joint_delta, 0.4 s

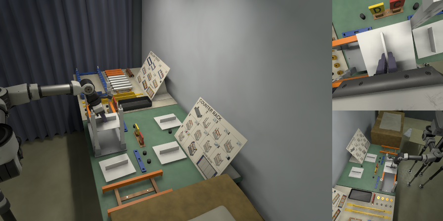R joints -104 95 94 99 83 68 5, 608 428 174, 31 0 -95, 3 -100 1, 6. Torso joints 680. Base. Camera 498 -611 908, 35 76 -55, 92 -38 6

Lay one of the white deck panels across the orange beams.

R501493508498507493501495 B500500500
